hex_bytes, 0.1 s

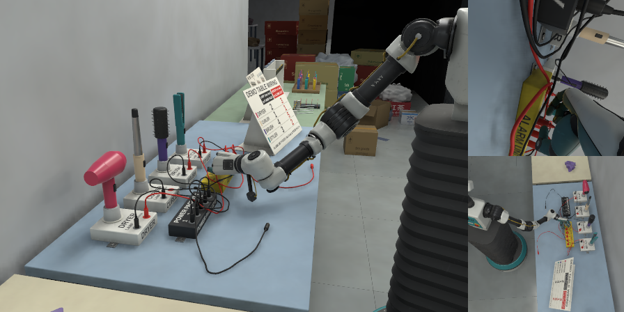R -38 525 1307, -5 38 92, -100 -4 -4, 10, tips 18 29 106, 18 65 107, 6 44 73, -10 41 63, -22 39 57. Base. Camera 1379, 0 34 94, 100 0 0

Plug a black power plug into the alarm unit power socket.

7DB7FE76980F87680BE40800800800800800800800800800800800800800800800800800800
